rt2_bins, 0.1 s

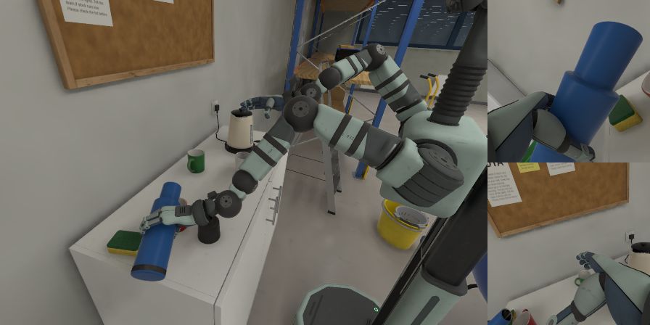R 564 135 364, 33 83 -45, 93 -37 0, 81, tips 13 -31 89, 18 110 89, 3 111 91, -11 111 88. L 586 529 127, 45 37 -81, -54 -61 -58, 70, tips 12 4 104, 18 -81 106, 4 -77 106, -11 -78 103. Camera 174 779 589, 47 -74 -49, -83 -56 5

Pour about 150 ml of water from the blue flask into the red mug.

0 128 128 128 128 128 128 0 128 128 128 128 128 128 128 128 128 128 128 128 129 128 126 131 131 129 81 128 128 128 128 128 128 128 128 128 128 128 128
